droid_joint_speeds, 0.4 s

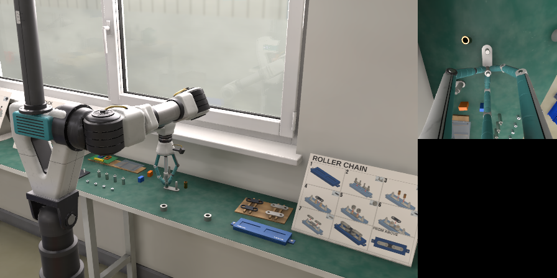R joints 94 16 -119 84 95 -62 -84, 629 -31 31, 0 0 -100, -87 49 0, 10, tips 0 -10 199, 11 6 200, -10 6 199. Torso joints 362. Base. Camera -847 -948 893, 84 41 -35, 44 -90 1

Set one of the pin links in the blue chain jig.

[0.32, 0.39, -0.08, 0.64, -0.24, 0.04, 0.31, 0.96, 0.000, 0.000, 0.000, 0.000, 0.000, 0.000, 0.000, 0.000, 0.000, -0.003, 0.000, 0.000, 0.000]
